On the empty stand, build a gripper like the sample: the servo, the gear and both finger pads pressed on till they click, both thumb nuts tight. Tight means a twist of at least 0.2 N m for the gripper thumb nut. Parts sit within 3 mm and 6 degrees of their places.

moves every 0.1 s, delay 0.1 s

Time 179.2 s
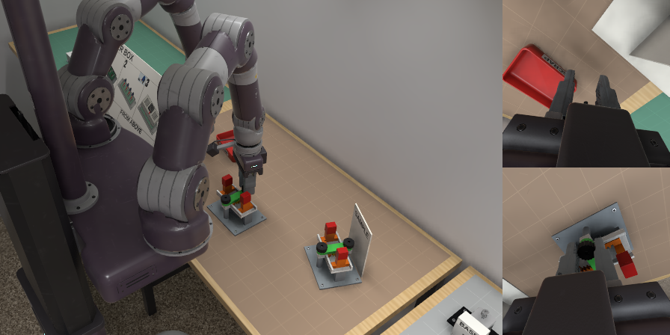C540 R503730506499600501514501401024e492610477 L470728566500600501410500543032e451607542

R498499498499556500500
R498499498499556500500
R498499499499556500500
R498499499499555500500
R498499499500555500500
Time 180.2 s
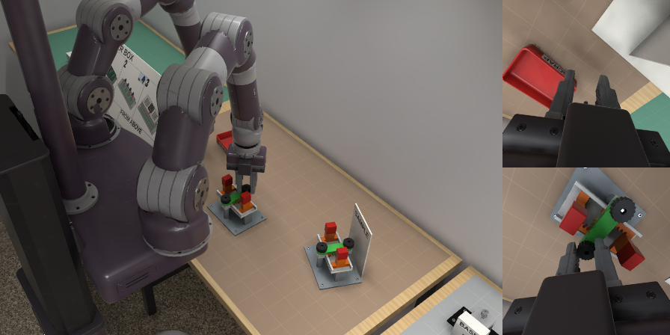C540 R503730505500600501401500514024e492610477 L470728566500600501410500543032e451607542

hold
hold
R499499499500499500515
R499499499500495500507
R499499499500477500500
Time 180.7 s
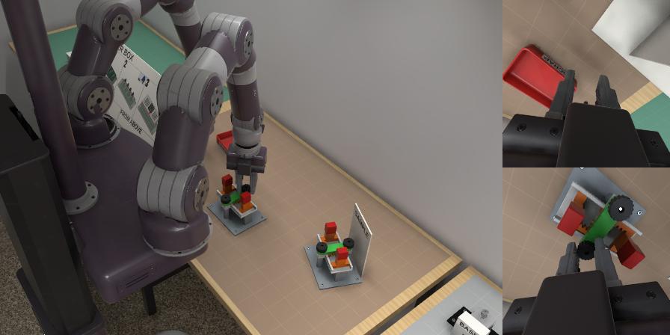C540 R503730505500600501401500514034e492610477 L470728566500600501410500543032e451607542

R499499499500458500500
R500499499500449500500
R500499499500447501500
R500499498500447501500
R500499498501447500500
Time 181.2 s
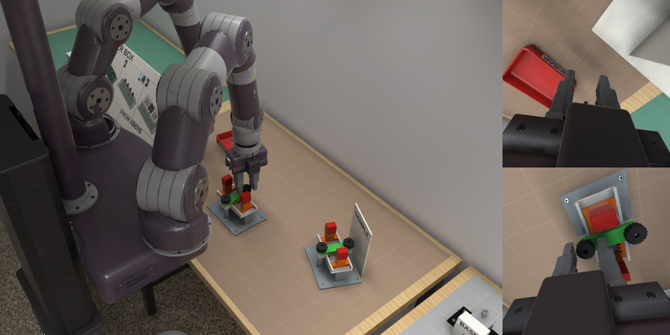C540 R502730506499600500423500437031e492610477 L470728566500600501410500543032e451607542

R499499499501447500500
R499500499500447501500
R500500499500447501500
R500499499500448500500
R500499498500447500500
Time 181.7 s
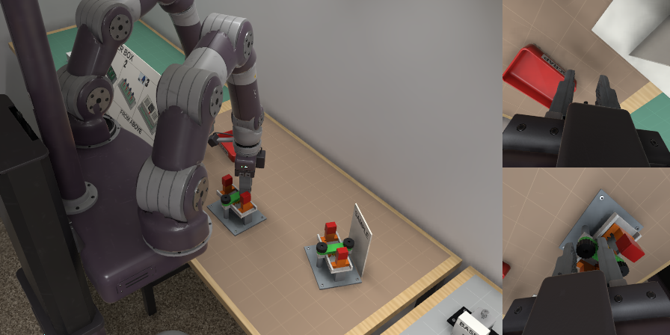C540 R502730506499600500511500401031e492610477 L470728566500600501410500543032e451607542

R500499498500447500500
R500499499500447500500
R500499499500447501500
R500499499500447501500
R500499499501448500500
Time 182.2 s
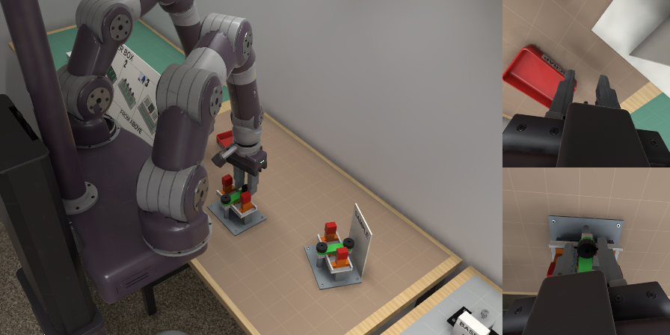C540 R502730505499600499589500455031e492610477 L470728566500600501410500543032e451607542

R500499499501448500500
R499499498500447500500
R500499498500447500500
R500500499500451500468
R500500499500470500500
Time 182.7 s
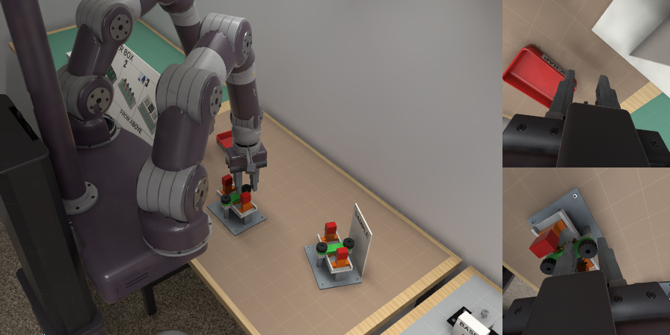C540 R502730505500600499587500550031e491610477 L470728566500600501410500543032e451607542

R500499499500493500500
R499499498500521500500
R499499498500543500500
R499499498500552500500
R499499498500554500500
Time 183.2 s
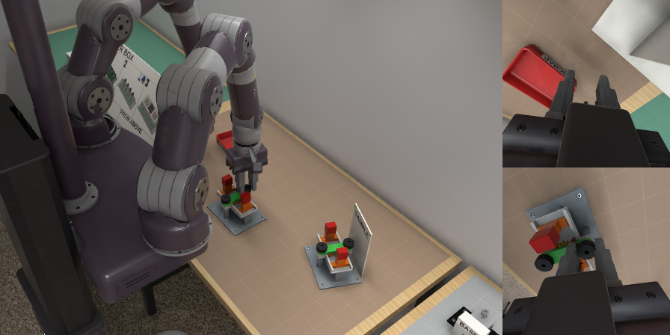C540 R503730506500600499596500528025e491610477 L470728566500600501410500543032e451607542

R499499498500554500500
R499499498500554500500
R498499498499554500500
R498499498499554500500
R498499498499554499500
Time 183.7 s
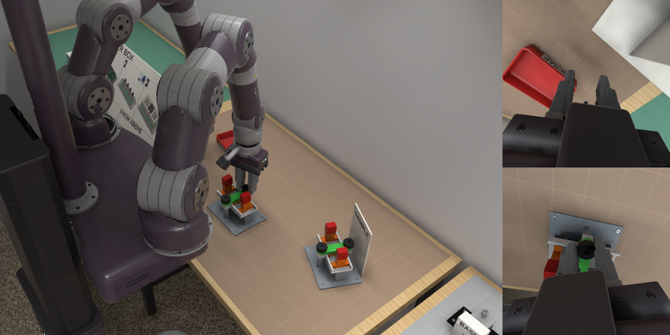C540 R503730506499600500576501435025e492610477 L470728566500600501410500543032e451607542

R498499498499554499500
R498499498499554500500
R498499498500554500500
R498499498500554500500
R498499498500554500500
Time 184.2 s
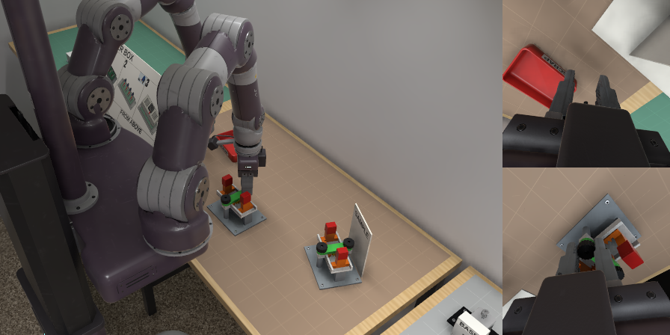C540 R503730506500600500486500401025e492610477 L470728566500600501410500543032e451607542

R498499498500554500500
R498499498500555500500
R499499498499555500500
R500499497499555500500
R499499497500556500500
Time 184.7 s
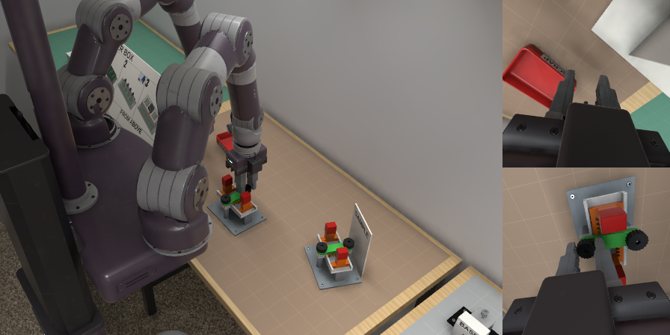C540 R502730506500600501410500456025e492610477 L470728566500600501410500543032e451607542

R499499497500551500500
R499499498500533500500
R499499498500514500500
hold
hold
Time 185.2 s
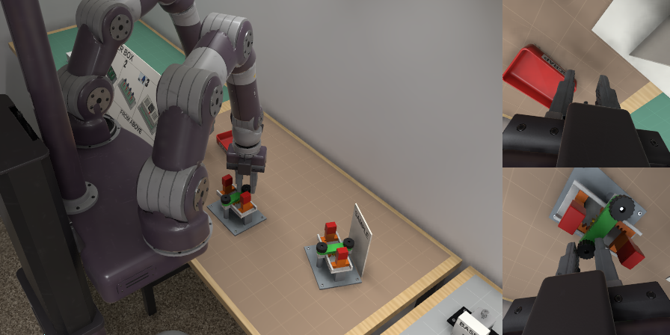C540 R503730506500600501401500513025e492610477 L470728566500600501410500543032e451607542

hold
hold
R498499498
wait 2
R498499498500501500514
R498499498500501500507
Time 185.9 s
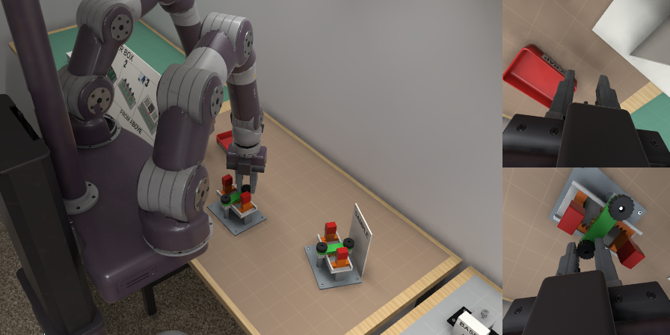C540 R503730506501600501401500514025e491610477 L470728566500600501410500543032e451607542

hold
hold
hold
hold
hold
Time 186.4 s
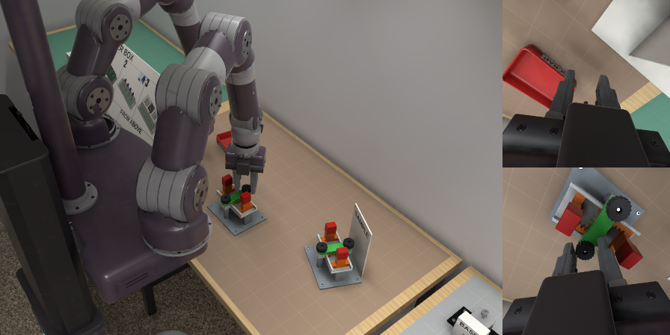C540 R502730505500600501401500515032e491610477 L470728566500600501410500543032e451607542

hold
R500489498499500501500
R500478498499499501500
R498469498500495500500
R496466496500489500500
